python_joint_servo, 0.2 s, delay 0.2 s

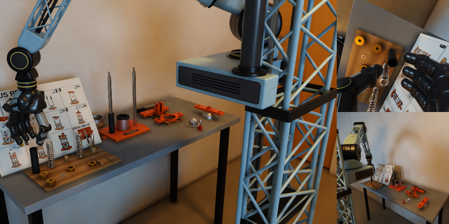R joints -48 55 -1 91 0 31 27, 565 532 145, 3 1 -100, 94 34 4, 38, tips 0 -32 176, 30 29 178, 0 30 178, -30 30 178. Torso joints 616. Base. Camera -520 963 629, 66 -67 -34, -71 -71 1
arm.servo_j([-0.832, 0.967, -0.022, 1.594, 0.007, 0.547, 0.464])
arm.gripper.move(0.038)
arm.move_thumb(0.000, -0.032, 0.176)
arm.move_index(0.030, 0.029, 0.178)
arm.move_middle(0.000, 0.030, 0.178)
arm.move_ring(-0.030, 0.030, 0.178)
torso.move(0.616)
base.move(0.000, 0.000, 0.000)

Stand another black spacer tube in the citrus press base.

arm.servo_j([-0.831, 1.014, -0.019, 1.580, 0.009, 0.511, 0.463])
arm.move_index(0.030, 0.028, 0.178)
